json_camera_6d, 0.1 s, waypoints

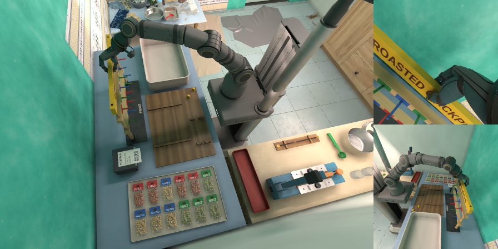R -341 -244 823, -14 55 83, -96 13 -25, 13, tips 12 26 104, 17 51 105, 2 51 105. Base. Camera 1001, 3 -44 -90
{"arm": {"position": [-0.341, -0.244, 0.823], "rotation": [0.246, 0.827, -0.505, -0.958, 0.131, -0.254], "gripper": 0.013, "thumb": [0.012, 0.026, 0.104], "index": [0.017, 0.051, 0.105], "middle": [0.002, 0.051, 0.105]}, "base": [0.000, 0.000, 0.000]}

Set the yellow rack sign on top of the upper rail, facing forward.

{"arm": {"position": [-0.343, -0.227, 0.856], "rotation": [0.243, 0.825, -0.510, -0.960, 0.127, -0.251], "gripper": 0.000, "thumb": [0.014, 0.047, 0.096], "index": [0.017, 0.039, 0.100], "middle": [0.003, 0.043, 0.102]}, "base": [0.001, -0.001, -0.001]}
